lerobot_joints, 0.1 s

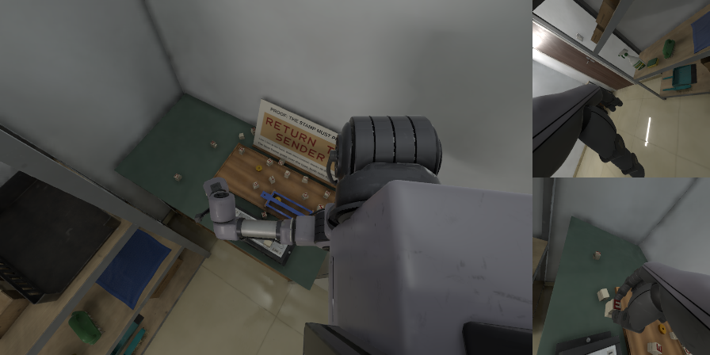R joints -9 -3 87 -41 -59 73, 394 -338 891, 4 -3 -100, 53 -84 5, 5, tips 14 33 124, 22 61 125, 5 44 67, -11 40 60, -27 38 54. L joints -34 5 123 146 57 -149, 277 281 932, -1 34 -94, -92 -37 -12, 96, tips 15 12 123, 26 -105 124, 5 -106 125, -16 -106 122, -40 -102 103. Torso joints 661. Base. Head -83 66. Camera 167 -59 1751, 5 -40 -91, -99 -12 0
{"right_j1.pos": -9.4, "right_j2.pos": -3.0, "right_j3.pos": 86.7, "right_j4.pos": -41.4, "right_j5.pos": -59.2, "right_j6.pos": 73.0, "right_grip.pos": 5, "right_thumb_x.pos": 13.9, "right_thumb_y.pos": 32.7, "right_thumb_z.pos": 123.6, "right_index_x.pos": 21.6, "right_index_y.pos": 60.5, "right_index_z.pos": 125.1, "right_middle_x.pos": 5.0, "right_middle_y.pos": 43.9, "right_middle_z.pos": 67.2, "right_ring_x.pos": -11.4, "right_ring_y.pos": 40.2, "right_ring_z.pos": 59.7, "right_little_x.pos": -27.2, "right_little_y.pos": 38.0, "right_little_z.pos": 54.2, "left_j1.pos": -34.4, "left_j2.pos": 4.5, "left_j3.pos": 123.2, "left_j4.pos": 146.0, "left_j5.pos": 57.2, "left_j6.pos": -149.0, "left_grip.pos": 100, "left_thumb_x.pos": 15.1, "left_thumb_y.pos": 12.0, "left_thumb_z.pos": 123.1, "left_index_x.pos": 25.9, "left_index_y.pos": -105.4, "left_index_z.pos": 124.4, "left_middle_x.pos": 5.0, "left_middle_y.pos": -106.2, "left_middle_z.pos": 125.3, "left_ring_x.pos": -16.1, "left_ring_y.pos": -106.2, "left_ring_z.pos": 121.7, "left_little_x.pos": -39.7, "left_little_y.pos": -102.0, "left_little_z.pos": 103.2, "t1.pos": 661.0, "forward.pos": 0.0, "left.pos": 0.0, "turn_left.pos": 0.0, "pan.pos": -83.2, "tilt.pos": 65.9}

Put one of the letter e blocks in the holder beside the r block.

{"right_j1.pos": -17.3, "right_j2.pos": -2.8, "right_j3.pos": 98.4, "right_j4.pos": -34.9, "right_j5.pos": -54.2, "right_j6.pos": 57.1, "right_grip.pos": 0, "right_thumb_x.pos": 16.5, "right_thumb_y.pos": 45.0, "right_thumb_z.pos": 119.8, "right_index_x.pos": 20.6, "right_index_y.pos": 47.4, "right_index_z.pos": 120.9, "right_middle_x.pos": 5.0, "right_middle_y.pos": 43.9, "right_middle_z.pos": 64.7, "right_ring_x.pos": -11.4, "right_ring_y.pos": 40.7, "right_ring_z.pos": 58.0, "right_little_x.pos": -27.2, "right_little_y.pos": 39.1, "right_little_z.pos": 52.5, "left_j1.pos": -34.4, "left_j2.pos": 4.5, "left_j3.pos": 123.2, "left_j4.pos": 145.9, "left_j5.pos": 57.2, "left_j6.pos": -149.0, "left_grip.pos": 100, "left_thumb_x.pos": 15.0, "left_thumb_y.pos": 12.0, "left_thumb_z.pos": 123.1, "left_index_x.pos": 25.9, "left_index_y.pos": -105.4, "left_index_z.pos": 124.4, "left_middle_x.pos": 5.0, "left_middle_y.pos": -106.2, "left_middle_z.pos": 125.3, "left_ring_x.pos": -16.1, "left_ring_y.pos": -106.4, "left_ring_z.pos": 121.7, "left_little_x.pos": -39.7, "left_little_y.pos": -102.0, "left_little_z.pos": 103.2, "t1.pos": 660.9, "forward.pos": -0.1, "left.pos": -0.1, "turn_left.pos": 0.0, "pan.pos": -83.2, "tilt.pos": 65.9}
